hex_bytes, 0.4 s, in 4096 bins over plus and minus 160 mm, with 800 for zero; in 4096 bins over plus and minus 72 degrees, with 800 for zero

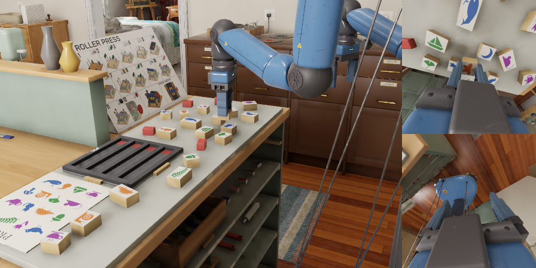R 454 350 1317, 0 100 0, 81 0 59, 94. L 59 383 1146, 0 100 0, 34 0 94, 33. Base. Camera 456, -1 37 93, 100 3 0

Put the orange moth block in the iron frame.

800800800800800800000B453A47B67F88035C4BE3800800800
